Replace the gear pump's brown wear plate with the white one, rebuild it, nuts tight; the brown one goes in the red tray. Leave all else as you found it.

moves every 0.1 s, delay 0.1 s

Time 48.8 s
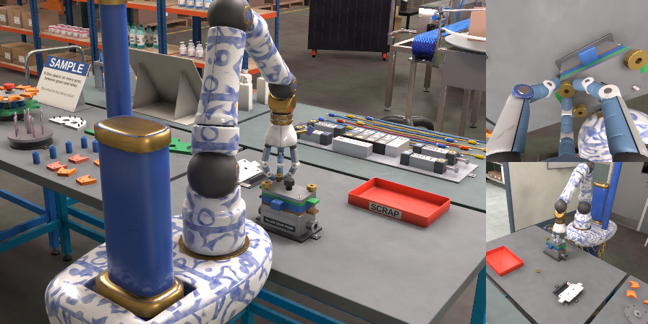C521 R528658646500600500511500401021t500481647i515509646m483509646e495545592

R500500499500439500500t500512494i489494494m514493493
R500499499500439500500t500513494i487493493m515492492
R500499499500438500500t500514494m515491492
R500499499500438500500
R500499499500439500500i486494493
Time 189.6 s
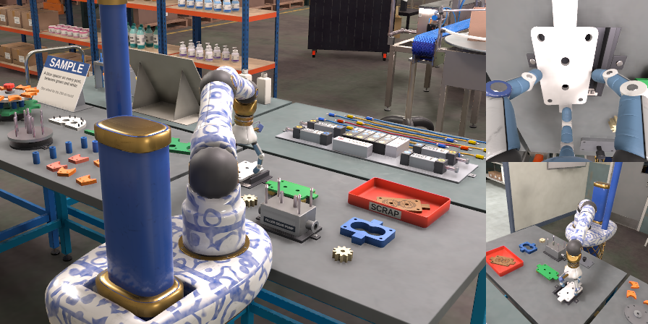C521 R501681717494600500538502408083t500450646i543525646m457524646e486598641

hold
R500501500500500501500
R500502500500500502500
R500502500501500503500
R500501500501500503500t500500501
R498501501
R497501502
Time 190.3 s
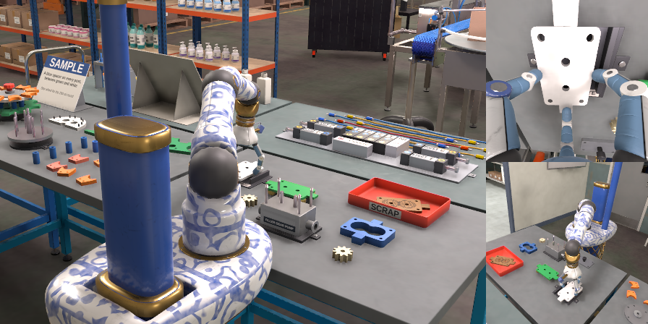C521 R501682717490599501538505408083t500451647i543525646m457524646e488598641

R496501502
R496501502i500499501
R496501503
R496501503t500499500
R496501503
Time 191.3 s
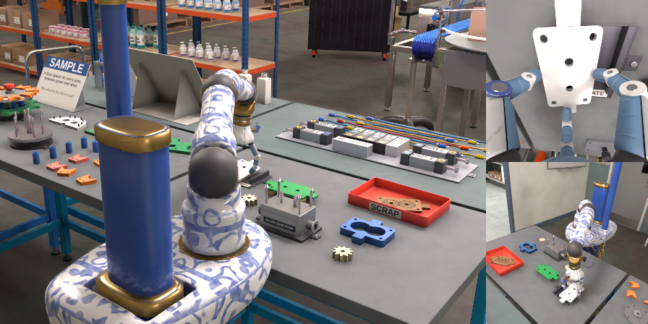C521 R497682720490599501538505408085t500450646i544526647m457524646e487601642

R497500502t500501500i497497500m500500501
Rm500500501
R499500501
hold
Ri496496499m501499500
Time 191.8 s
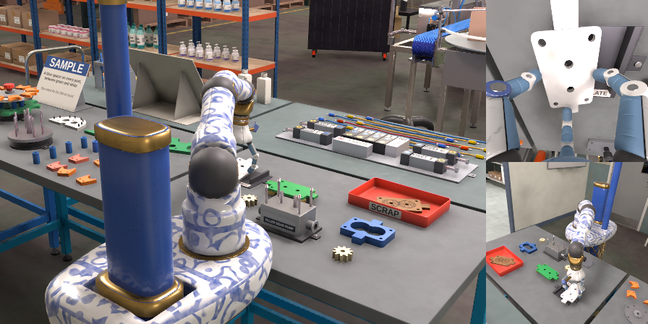C521 R496682721490599501538505408085t500450646i544526647m457525647e487603643

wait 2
R500498500500500501500i495496500
R500495500500500503500t500501501
R501493500499500503500i495496500
R501491500499500503500t500501500i498498500m502498500
R502492499500500503500t500505499i494496499m505497499
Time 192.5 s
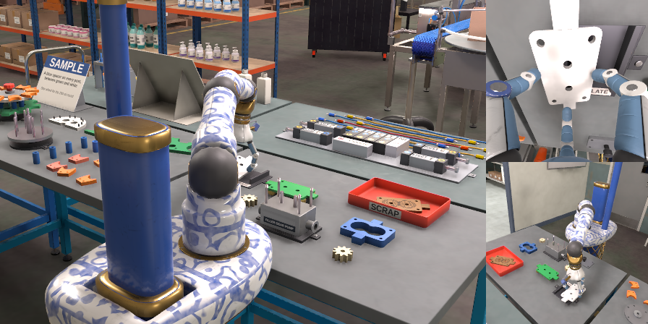C521 R496680721486599500538505408084t500448647i543525647m457525647e489603643

R504493497500500503500t500513498i486491498m514492497
R505496495499499503500t500520497i477486495m522488495
R505499495499498503500i477483494m520489495
R505500495t500520497i478480494
R505500495t500514498i487479496m500500501
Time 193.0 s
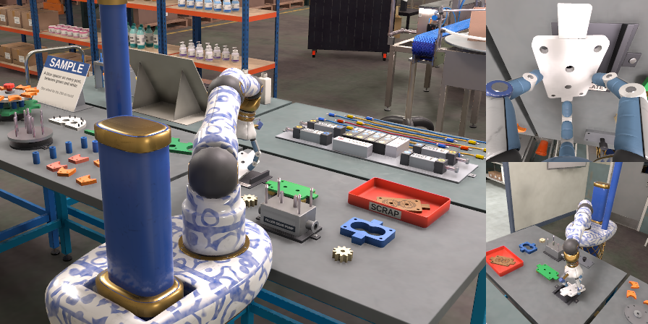C521 R498678719481598499539506408064t500452646i537530646m479513642e492601642

R505499495500499500500t500511499i492481498m493504503
R505499495t500508499i495482498m489506504
R503500497500499500500t500506500i496485499m490506503
R501500499t500505500i495488499m492505502
Ri494491499m494503501
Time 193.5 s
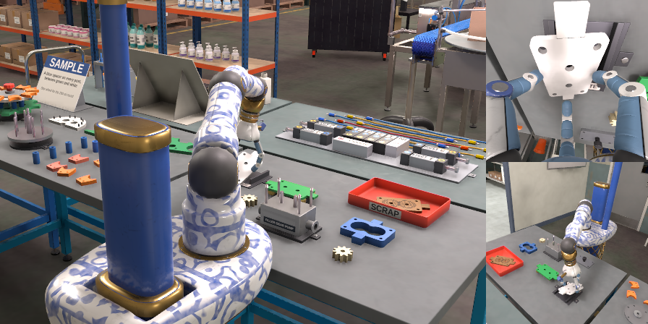C521 R500678717481598499540507409073t500452647i542526647m470517646e492598641

Rt500505500i494493499
Rt500507499i491491498m500500499
R499499500501501499500t500510499i486488497m505497499
R497500501t500513498i483486496m508495498
R496500501500502499500i484485496
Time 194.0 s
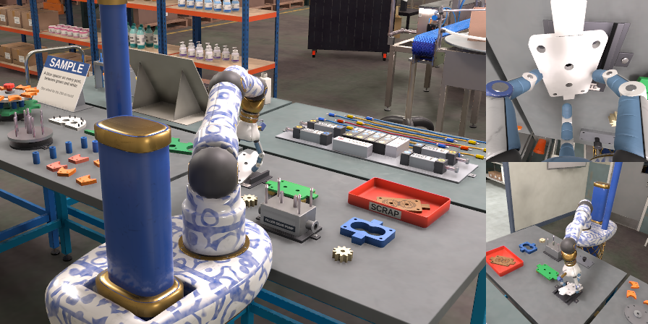C521 R500678717481598499540507409074t500451647i542527647m469518645e491598641

R496500501499502500500t500510499i488486498m502499500
R496499500499502500500t500508499i491487498m497502501
R496500500500502500500t500506499i493489498m494504501
R496500501500502500500t500505500i494490499m494504501
R496500501499502500500t500505500i495491499m494503501
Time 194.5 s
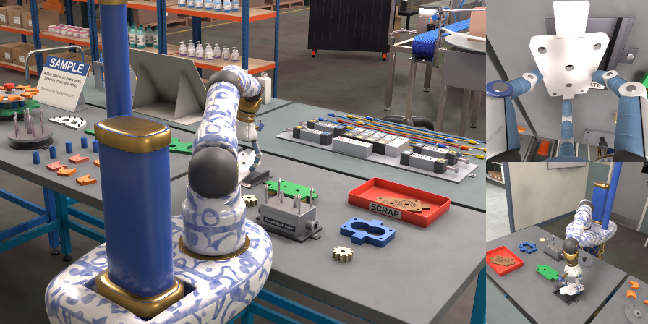C521 R498678717482598499537506407073t500452647i542527647m470518645e490598641

R496500501499502500500t500504500i495492499m496502501
R496500500t500507500i492491499m499500500
R496500500500502500500t500510499i487488498m505497499
R497500501t500514498i482485496m511494497
R497500501499502500500i482484496
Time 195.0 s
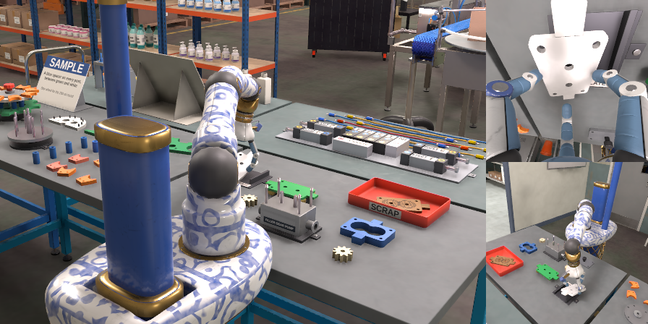C521 R495678718482598499533505406074t500451647i542527647m468518646e489599642

R496500501499502500500t500511498i487485497m504498499
R496500501500502500500t500509499i491486498m497502501
R496500500500502500500t500507499i493487498m493504502
R496499500499502500500t500506500i494489499m493504502
R496500501499502499500t500505500i495491499m494504501
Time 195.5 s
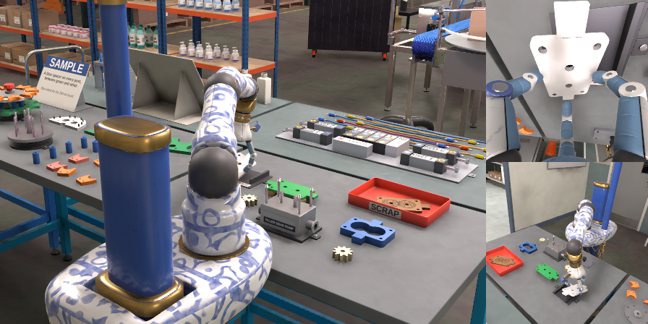C521 R494678718482598498530504405072t500452647i542527647m470517645e488600642

R496501501t500504500m495503501
R496501501500502500500
R498501500t500508499i490489498m502498499
R499502500t500512499i485486497m508495498
R500503500t500515498i481484495m512493497
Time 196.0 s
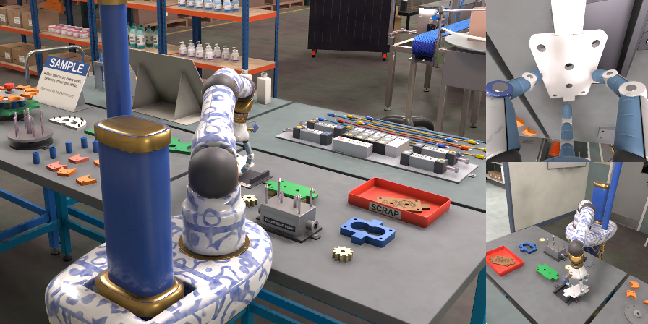C521 R492679719482598498527503404076t500451647i542526647m466519646e487601642

R500503500t500514498i483485496m508495498
R500502500t500510499i487485497m501499500
Rt500508499i491486498m495503501
Rt500506499i493487498m493505502
Rt500505500i494489499m493505502
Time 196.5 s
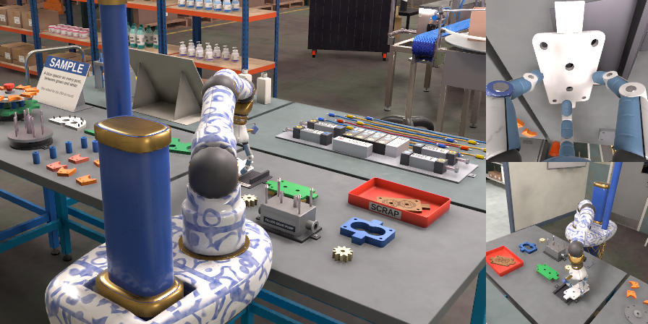C521 R492680719482598498527503404070t500452647i541528647m472516645e487601642

Rt500504500i495491499m494504501
Ri495492499m495503501
R500501500i494492499m497501500
Rt500508499i490489498m503498499
R500501500t500507499i490490498m505497499
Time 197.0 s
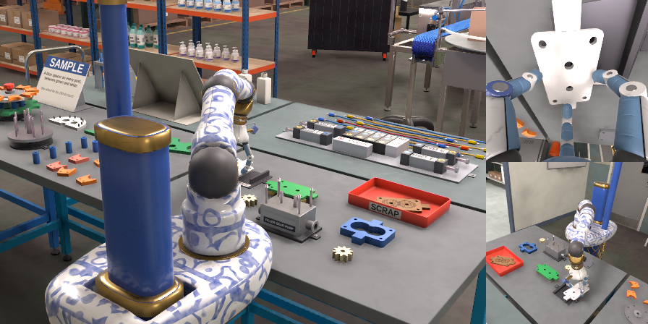C521 R492681719482598498527503404077t500451647i542527647m465520646e487602642

Rt500502500i497497500m502499500
Rt500499500i501500500m497502501
Rt500498500i502501500m495503501
Rt500498500i503501500m495503500
Rt500497500m496502500
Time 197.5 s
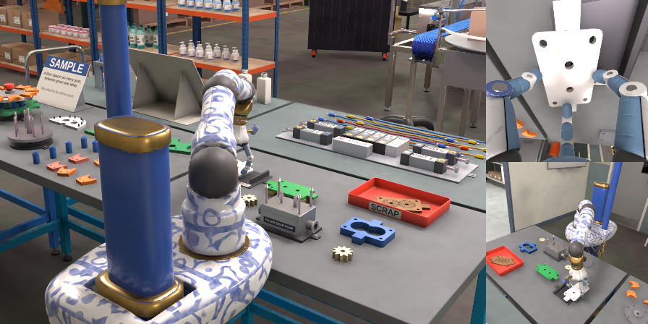C521 R492681719482598498527503404078t500450647i543527647m465520646e487602642

Rt500494500i505503500m493504500
Rt500490500i510505500m485509501
Ri510504500m486508501
Rt500495500m489506500
Ri502500499
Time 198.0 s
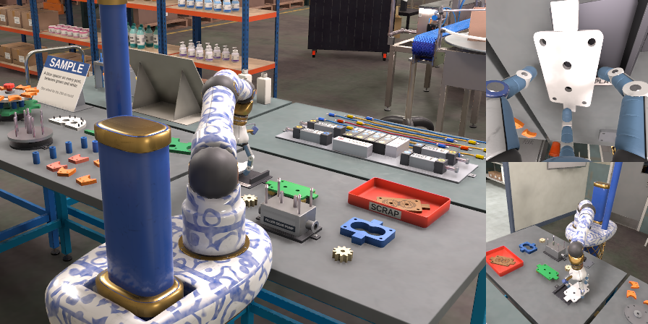C521 R492681719482598498527503404104t500440647i553532647m450529647e487602642

Ri499499500
hold
Ri499499500
hold
hold
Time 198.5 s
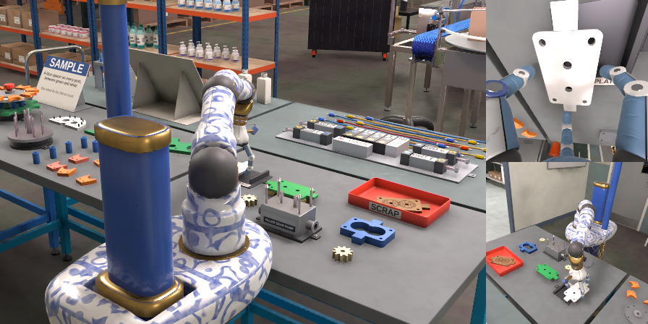C521 R492681719482598498527503404106t500439647i553531647m447530647e487602642

R501499500
R501498500
R500497499
R500496499
R500495500
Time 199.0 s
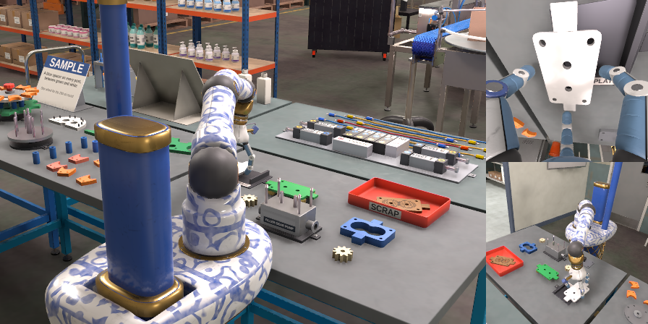C521 R492680719482598498527503404106t500439647i552531647m447530647e487601642

R500494500
R500494500
R498496498500500498500
R496498496500500497500
R493500493500500495500
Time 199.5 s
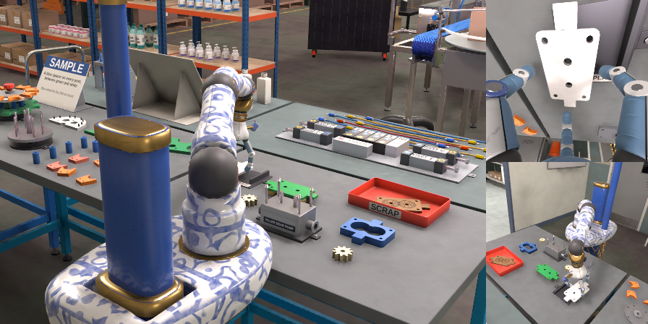C521 R491678718484599498527503404106t500439647i552531647m447530647e486598641

R491501490501499493500e476483493
R490501488501499492500
R490500488501499491500
R492500491501500492500
R495500494501500494500
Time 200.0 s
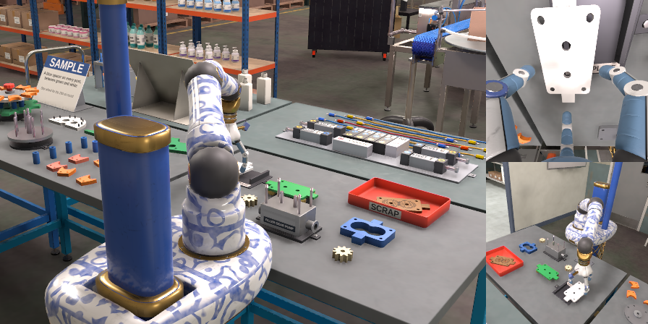C521 R487678713496600500529501404106t500439647i553531647m447530647e474590637

R498500497
R499500499
hold
hold
hold
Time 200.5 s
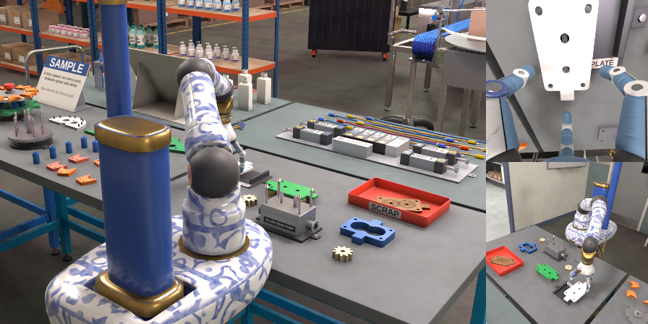C521 R486679712500600500528500404106t500439647i553531647m447530647e472589637

hold
R500505500500498500500
R500510500500496500500
R500512500
R500511500
R500507500
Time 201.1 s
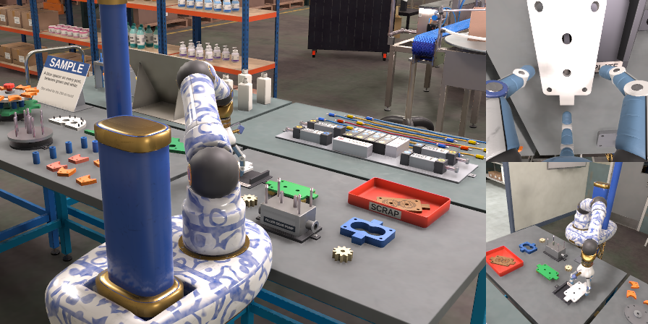C521 R486683712500600500532500405106t500439647i553531647m447530647e472592638

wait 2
Rt500502500i498499500m502499500
Rt500508500i493496500m507496500
R500500499t500512500i490494500m510494500
Ri490494500m510494500
Rt500502500i495497500m510494500
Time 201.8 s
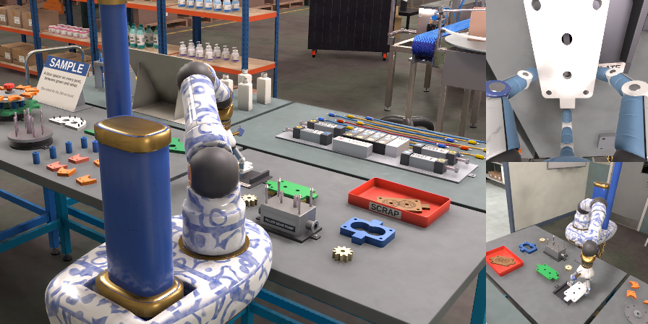C521 R486684712500600500532500405089t500447647i546528647m456525647e472592638

Rt500494500i500499500m502499500
Rt500502499i492493499m507496499
Rt500512499i483488497m514492497
Rt500518498i476486495m521488495
hold
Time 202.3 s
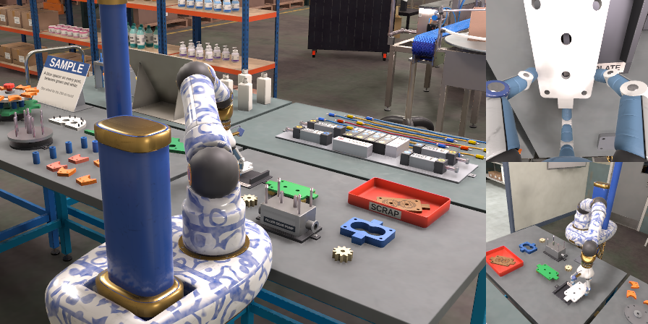C521 R486684712500600500532500405083t500446647i543526646m462521646e472592638

hold
R500492500500498500500i479486496
R501482500500496500500
R502469497500491500500
R504461494500486500500
R505463491500486500500
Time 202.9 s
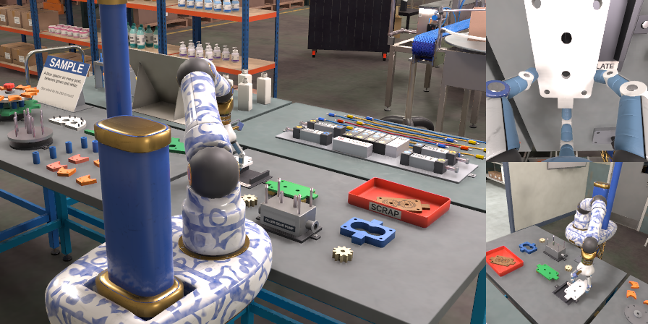C521 R487675711500600500541500409082t500446646i542526646m462521646e473585635

R506472491500488500500
R506480491500491500500
R507483490499492500500
R512479482499489499500i480485496m518491496
R518474473500485499500
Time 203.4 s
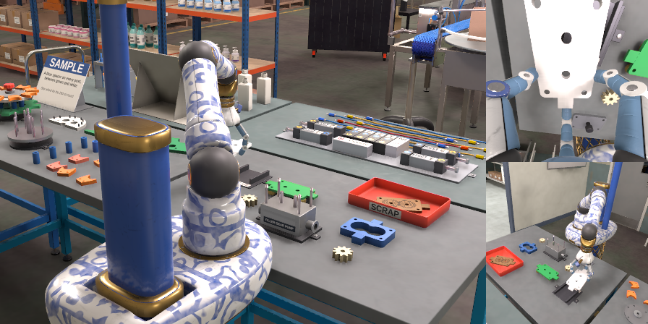C521 R490662706500600500558500418082t500446646i542526646m462521646e475575629

R524474464500481500500
R528478459500479500500
R530484455499478500500
R531488453499478500500
R532493453499479500500
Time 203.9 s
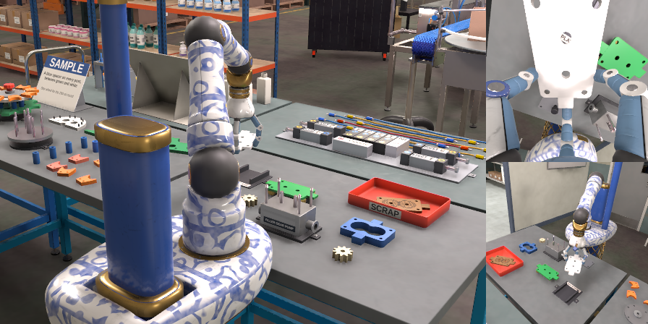C521 R503651686500600501583501444082t500446646i543525646m462522646e482556612

R532497453499479499500
R532499453499478499500
R532500453499478500500
R532502453499479500500i480485496m517490496
R532503452499479499500
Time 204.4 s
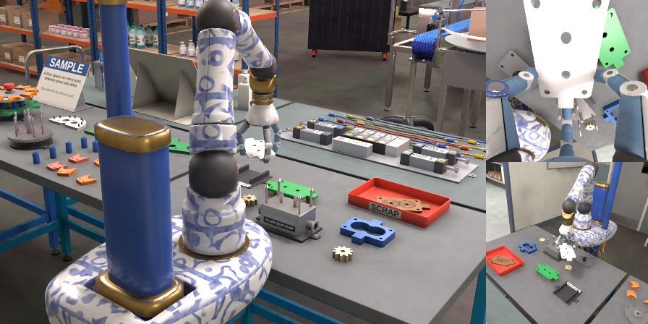C521 R519650661500600501598500481082t500446646i543525646m462522646e490546596

R532503452499478499500
R532503453499478500500
R531505454499479500500
R530506456499480500500
R525506462500483500500
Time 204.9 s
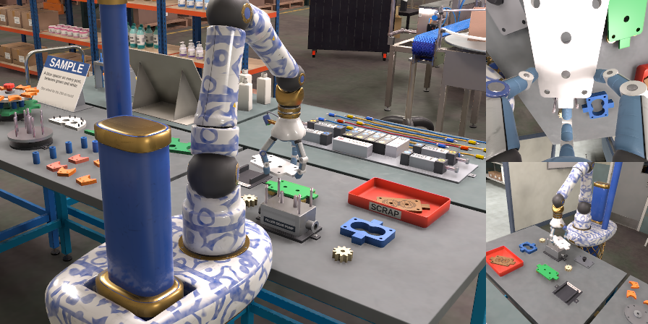C521 R535653636500600500598500520082t500446646i543525646m462521646e495542583

R519506471500486500500
R512506482499491499500
R507505490499495499500
R503503496
hold
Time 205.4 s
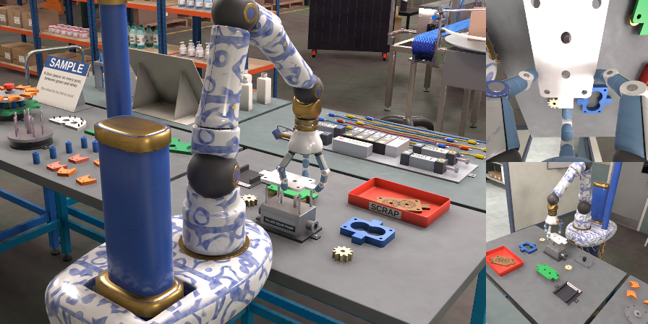C521 R543656625501600500593499538082t500446646i543525646m462521646e497542581

Ri480484496m516489496
hold
hold
hold
R501500501500499501500
R502502501
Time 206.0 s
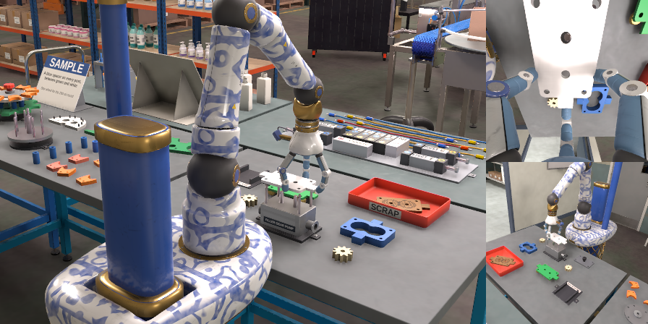C521 R543656625501600500593499538082t500445646i543525646m462521646e498542582

R502504501500499501500
R501505501
R501505500
R500505499
R500505499
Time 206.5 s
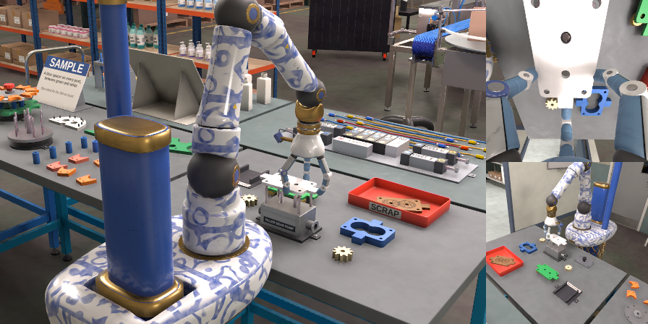C521 R543658625499600500592500539082t500445646i543525646m462521646e499543584

R500505500
R500505500
R500505500i481484496
R500505500
R500505500
